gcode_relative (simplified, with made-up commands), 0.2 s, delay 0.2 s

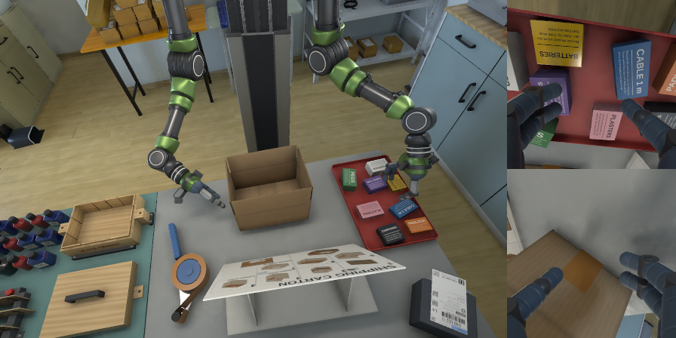R 485 -114 840, 12 63 -77, -63 -55 -55, 60, tips 0 -40 146, 12 38 147, -12 38 146. L 412 483 858, 5 -14 -99, 95 31 0, 63, tips 0 40 145, 12 -39 147, -12 -39 147. Base. Camera 917 146 1611, -59 -15 -79, -11 99 -11

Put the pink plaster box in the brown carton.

T1 G91 G1 X3.5 Y-3.2 Z-2.5 A0.3 B0.2 C0.0 S60.6
T2 G91 G1 X3.5 Y-3.3 Z0.2 A0.3 B0.2 C0.0 S63.2
M100 (base) 24.9 -31.7 0.0
